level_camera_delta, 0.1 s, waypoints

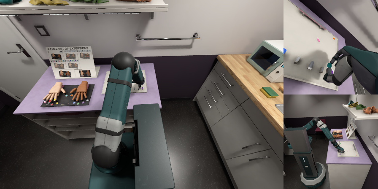R -11 752 689, -1 100 0, 23 0 97, 9, tips 17 29 106, 18 62 108, 6 44 69. Base. Head -94 52. Camera 781, 0 78 62, 100 0 0

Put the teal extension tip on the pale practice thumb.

R444452493500490500499t500501499i500498499m500500501 B500500500 E502500
